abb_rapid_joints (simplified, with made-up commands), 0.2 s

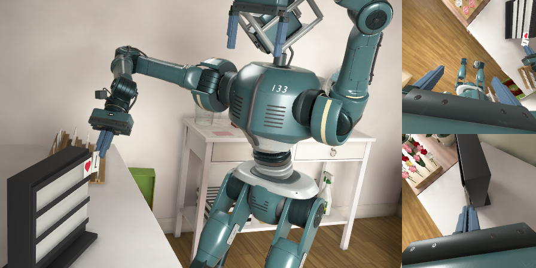R joints 110 69 -114 120 -109 45 -144, 510 -241 221, 61 28 -74, 41 -91 0, 2. L joints 160 13 -132 67 -25 106 -143, 399 121 555, 0 0 -100, 0 -100 0, 110. Torso joints 384. Base. Camera 1288 646 637, -78 -56 -28, -61 79 11
T_ROB_R: MoveAbsJ [110.0,68.6,-113.9,119.7,-109.5,45.3,-144.1], v10, fine, tool0;
T_ROB_R: g_MoveTo 2.0;
T_ROB_L: MoveAbsJ [159.8,13.0,-132.2,67.3,-24.6,106.4,-142.9], v10, fine, tool0;
T_ROB_L: g_MoveTo 110.0;
Set_torso [384.2];
Set_base [0.0,0.0,0.0];

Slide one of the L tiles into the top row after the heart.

T_ROB_R: MoveAbsJ [109.1,68.7,-113.1,119.7,-109.8,45.5,-144.0], v20, fine, tool0;
T_ROB_R: g_MoveTo 0.0;
T_ROB_L: MoveAbsJ [159.8,13.1,-132.3,67.6,-24.6,106.2,-142.8], v10, fine, tool0;
Set_torso [385.9];
Set_base [0.0,-0.1,0.0];
